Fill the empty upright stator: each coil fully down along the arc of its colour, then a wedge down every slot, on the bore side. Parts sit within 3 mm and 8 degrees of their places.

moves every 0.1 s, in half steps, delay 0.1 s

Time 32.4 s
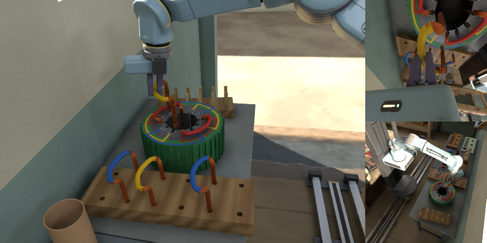C533 R474586417489599497596511524010e557528391

R486524518502494500500
R495516507
R498508502500500500500
hold
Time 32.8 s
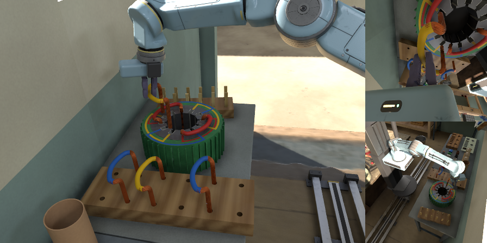C533 R470591422489599497595511529010e551537391

R502500500
hold
hold
hold
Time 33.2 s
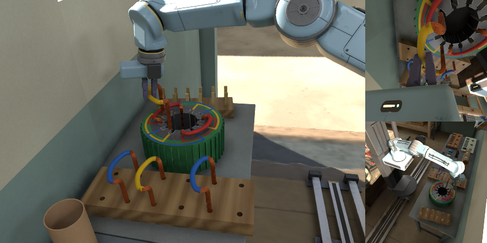C533 R470591422489599497595512529010e552537391

hold
R500502500
R500506500
R502510500
R502510500
R502508500
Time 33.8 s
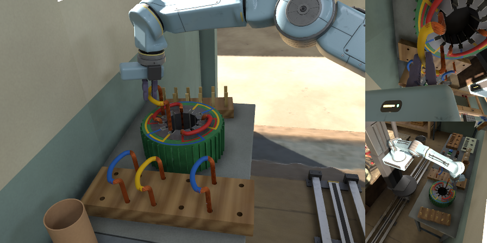C533 R470593422489599497595512529010e552537392

R500510498
R500508500
R500508500
R500506500
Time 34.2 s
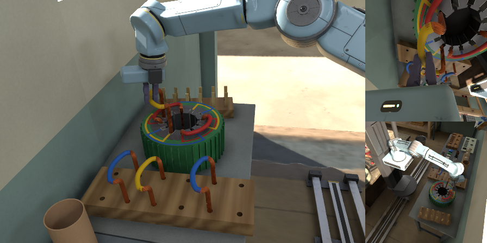C533 R471595422489599497595512529010e552537392

R500504500
R500502500
hold
hold
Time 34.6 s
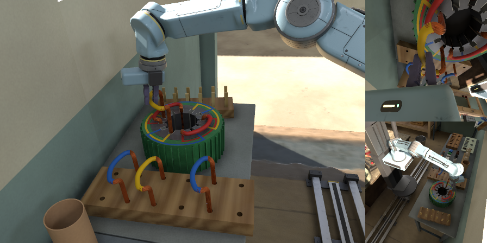C533 R471596422489599497595512529010e552538393

R502508500
R502518500
R500532500
R500542500
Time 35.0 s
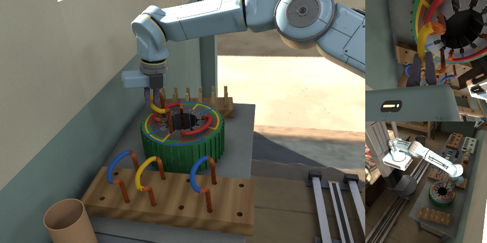C533 R471599422489599497595512529010e552538393

R500544500
R500538500
R500528500
R502520500
